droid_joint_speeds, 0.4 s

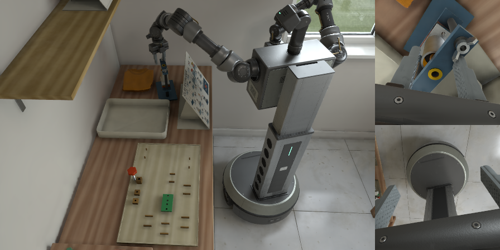R joints 123 11 -110 129 -60 17 -153, 377 -87 996, 0 0 -100, 0 -100 0, 110. L joints -37 138 2 80 -49 43 -45, 498 604 1032, 0 0 -100, 34 -94 0, 46. Torso joints 699. Base. Camera -1020 764 2063, 67 -14 -73, -23 -97 -2

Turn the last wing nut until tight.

[0.00, 0.00, 0.00, 0.01, 0.00, 0.00, 0.01, 0.00, -0.14, -0.04, 0.09, -0.28, -0.13, 0.08, 0.52, 0.59, 0.000, 0.000, 0.000, 0.000]
